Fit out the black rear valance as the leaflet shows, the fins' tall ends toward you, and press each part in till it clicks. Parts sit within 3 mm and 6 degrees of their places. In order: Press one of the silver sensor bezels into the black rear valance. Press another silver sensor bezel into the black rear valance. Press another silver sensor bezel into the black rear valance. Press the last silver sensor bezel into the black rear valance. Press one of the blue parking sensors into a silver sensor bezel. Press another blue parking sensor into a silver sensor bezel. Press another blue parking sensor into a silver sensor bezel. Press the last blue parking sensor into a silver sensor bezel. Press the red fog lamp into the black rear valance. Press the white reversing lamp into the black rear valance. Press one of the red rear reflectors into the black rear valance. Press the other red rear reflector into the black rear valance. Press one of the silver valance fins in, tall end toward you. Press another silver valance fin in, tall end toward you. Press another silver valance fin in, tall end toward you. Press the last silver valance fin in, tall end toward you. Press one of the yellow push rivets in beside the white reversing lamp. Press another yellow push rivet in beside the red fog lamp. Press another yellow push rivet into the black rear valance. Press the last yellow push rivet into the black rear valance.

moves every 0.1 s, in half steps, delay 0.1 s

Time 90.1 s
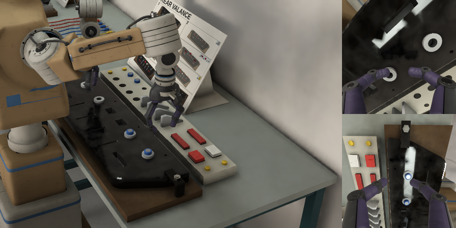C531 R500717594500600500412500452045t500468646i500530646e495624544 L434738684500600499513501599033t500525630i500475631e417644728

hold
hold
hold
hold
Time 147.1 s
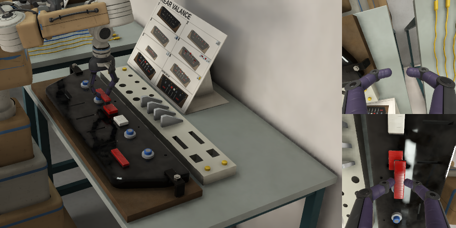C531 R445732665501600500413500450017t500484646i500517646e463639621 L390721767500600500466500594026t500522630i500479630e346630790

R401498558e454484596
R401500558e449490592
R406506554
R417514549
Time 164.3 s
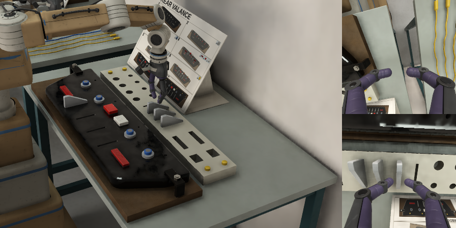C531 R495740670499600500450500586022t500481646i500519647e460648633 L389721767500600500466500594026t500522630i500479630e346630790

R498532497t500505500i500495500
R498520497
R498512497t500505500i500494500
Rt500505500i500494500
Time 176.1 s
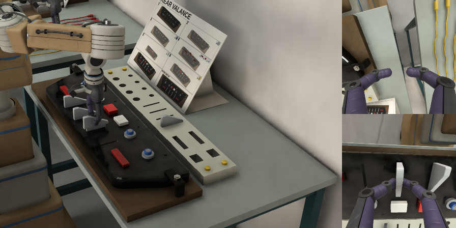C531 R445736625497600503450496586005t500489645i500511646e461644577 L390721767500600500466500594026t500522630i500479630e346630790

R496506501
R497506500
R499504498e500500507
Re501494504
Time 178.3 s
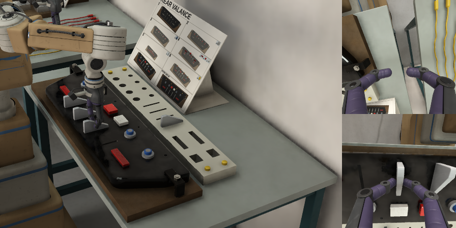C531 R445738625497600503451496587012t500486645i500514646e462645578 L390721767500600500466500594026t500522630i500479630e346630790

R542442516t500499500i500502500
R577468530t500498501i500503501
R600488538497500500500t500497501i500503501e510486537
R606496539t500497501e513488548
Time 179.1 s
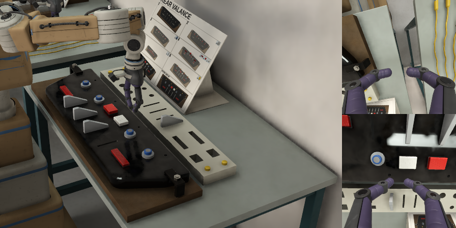C531 R478728638497600501450498587021t500481646i500518646e464638588 L390721767500600500466500594026t500522630i500479630e346630790

R607498540i500501500
R603502538499500496500
R589514534
R572530527498500494500
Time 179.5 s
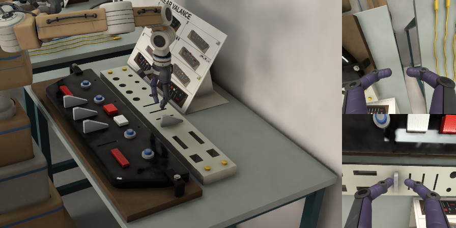C531 R502730647498600500451498587022t500480646i500519646e465641612 L390721767500600500466500594026t500522630i500479630e346630790

R539540513
R514540505
R500524497
R498508497
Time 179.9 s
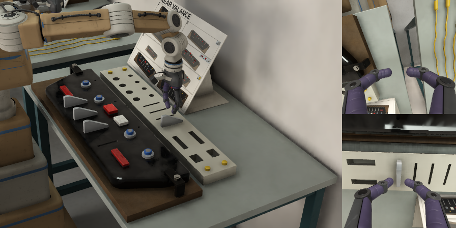C531 R507737649499600500450500587022t500480646i500519646e464648620 L390721767500600500466500594026t500522630i500479630e346630790

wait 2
R496498498
hold
R493498498
hold
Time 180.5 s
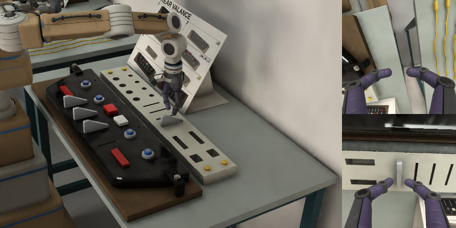C531 R508737649500600500450500587022t500480646i500519646e464648620 L390721767500600500466500594026t500522630i500479630e346630790

hold
hold
R496518495
R496536495502498499500
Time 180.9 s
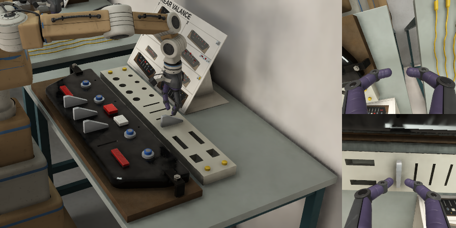C531 R507737649500600500450500587022t500480646i500519646e464648620 L390721767500600500466500594026t500522630i500479630e346630790

R496540498
R496532498t500505500i500495500
R496522498
R496512498t500505500
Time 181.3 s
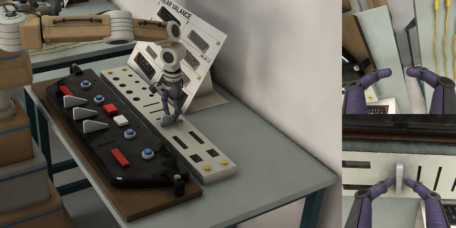C531 R507745649500600500450500586020t500481646i500518646e464653621 L390721767500600500466500594026t500522630i500479630e346630790

Rt500505500i500495500
Rt500505500i500495500
Rt500503500i500495500
Rt500506497i500491496
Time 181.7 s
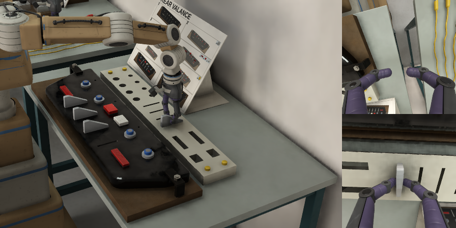C531 R507747649500600500450500586009t500487646i500513647e464655621 L390721767500600500466500594026t500522630i500479630e346630790

Rt500518491i500474486
R496494498t500528483i500461474
R496480498t500529482i500459471
R495462496t500529482i500459471
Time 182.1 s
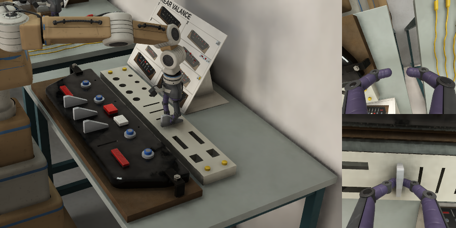C531 R507747649500600500450500586006t500489646i500511646e464654621 L390721767500600500466500594026t500522630i500479630e346630790

R492438493
R485424486501500502500
R461432467
R436450447
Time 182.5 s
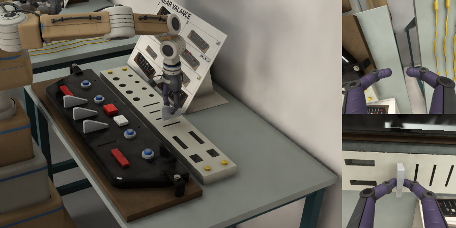C531 R507736648501600501450500586005t500490645i500512646e465647616 L390721767500600500466500594026t500522630i500479630e346630790

R421474434501500504500
R415488429e492484394
R414498427e485488402
R411500426e480492408
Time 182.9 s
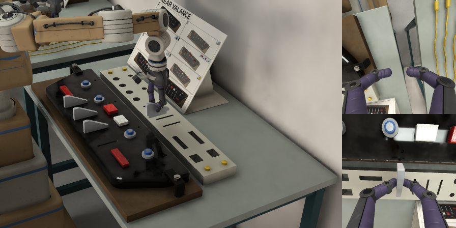C531 R493729636500600501450499586005t500490645i500512646e465640593 L389721767500600500466500594026t500522630i500479630e346630790

R411500426501500504500e474498410
R409498428
R412498428501500504500
R412500428501500504500
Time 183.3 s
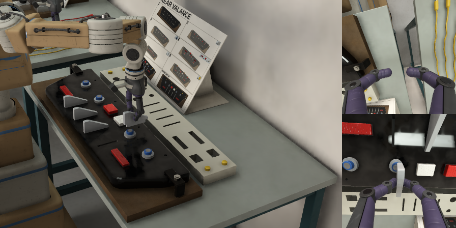C531 R475729622499600502450498586005t500490645i500512646e459640573 L390721767500600500466500594026t500522630i500479630e346630790

R419508433
R427516442501502504500
R449526458
R473530477500500503500
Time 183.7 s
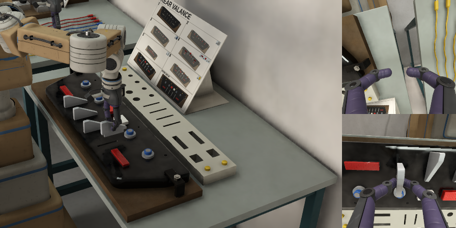C531 R459731608498600503450496586005t500490645i500512646e450645557 L390721767500600500466500594026t500522630i500479630e346630790

R490520493
hold
hold
Rt500528483i500458470
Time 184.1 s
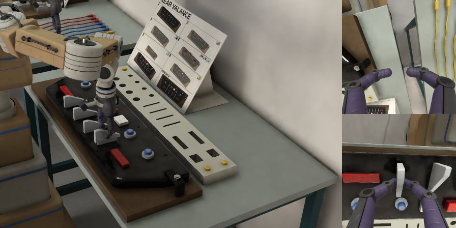C531 R456736605497600503450496586005t500490645i500512646e449647555 L390721767500600500466500594026t500522630i500479630e346630790

hold
R497498500
R497500500
R498502501
R498506501
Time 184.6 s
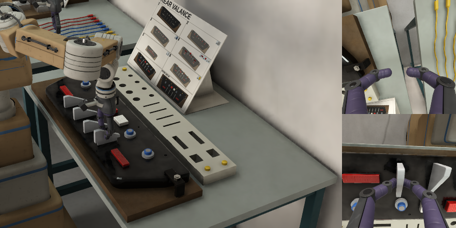C531 R456736605496600503450495587005t500490645i500512646e449647555 L390721767500600500466500594026t500522630i500479630e346630790

R497508500
R497506500
hold
hold
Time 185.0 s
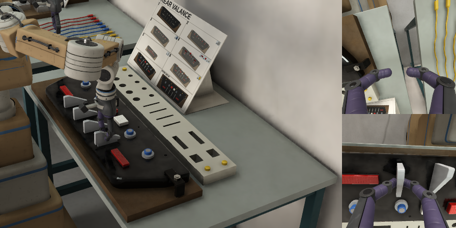C531 R456738605496600503450496586005t500490645i500512646e449648555 L390721767500600500466500594026t500522630i500479630e346630790

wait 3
R498496501
R500496503
hold
hold
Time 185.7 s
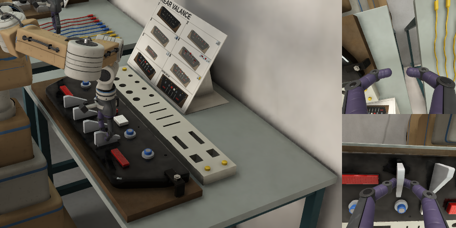C531 R456738606496600503450495586005t500490645i500512646e449648556 L390721767500600500466500594026t500522630i500479630e346630790

hold
R497504500
R497510500
R497514500
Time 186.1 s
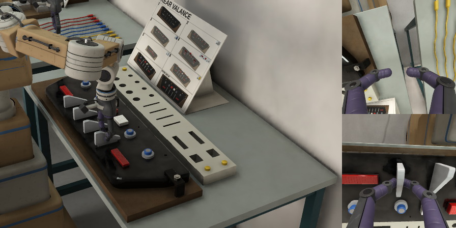C531 R456739606496600503450495587005t500490645i500512646e449648556 L390721767500600500466500594026t500522630i500479630e346630790

R498512501
R498512501
R498516501
R500516500
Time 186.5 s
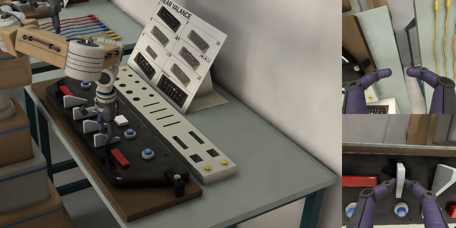C531 R456740606497600503450496586005t500490645i500511646e450648556 L389721767500600500466500594026t500522630i500479630e346630790

Ri500459472
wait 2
R498504501t500515493i500477489
R498496501t500499500i500499500
R498490501t500498500i500502500
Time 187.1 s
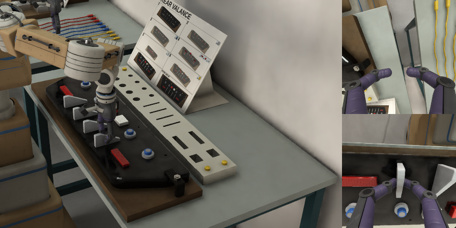C531 R456740606497600503450496586005t500490645i500511646e450649556 L389721767500600500466500594026t500522630i500479630e346631790

R498482501t500497500i500503500
R498460501t500495500i500504500e496480495
R497444500t500494500i500505500
R497446500t500495501
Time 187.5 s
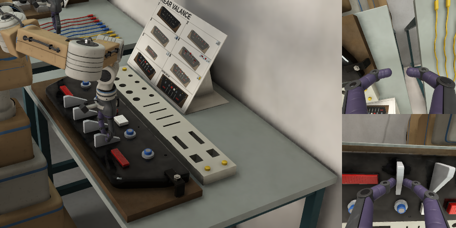C531 R456737606496600503450495586013t500485645i500515646e449647556 L390721767500600500466500594026t500522630i500479630e346630790

R497458500
R497474500
hold
hold
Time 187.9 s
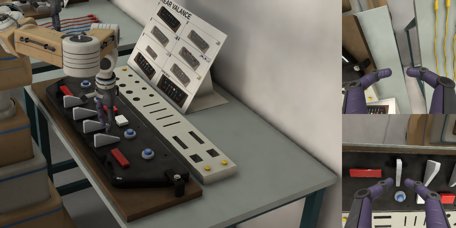C531 R456728606497600503450495587022t500480646i500519646e448644554 L390721767500600500466500594026t500522630i500479630e346630790

hold
Rt500497501i500503501
Rt500484504i500516504
Rt500466505i500535505
Rt500458500i500546500
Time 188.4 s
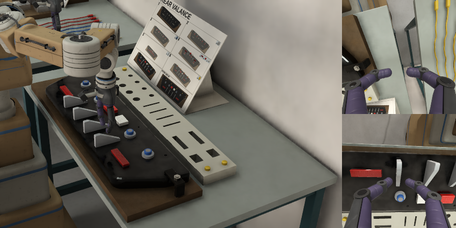C531 R456728606496600503450495586032t500475648i500524648e448644554 L390721767500600500466500594026t500522630i500479630e346630790

Rt500464496i500539496
Rt500478495
hold
Rt500496499
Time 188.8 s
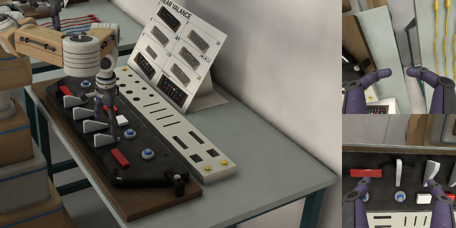C531 R456728606496600503450495586125t500429647i500570648e448644554 L390721767500600500466500594026t500522630i500479630e346630790

hold
hold
B500498500
B502489500
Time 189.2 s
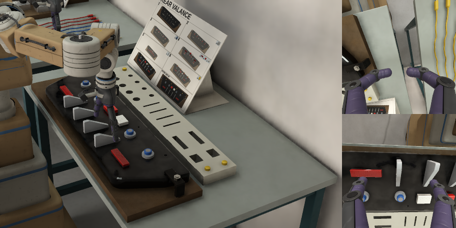C531 R456728606496600503450495586126t500425646i500573647e448644554 L390721767500600500466500594026t500522630i500479630e346630790

B504476500
B506463500
B507453501
B508444501
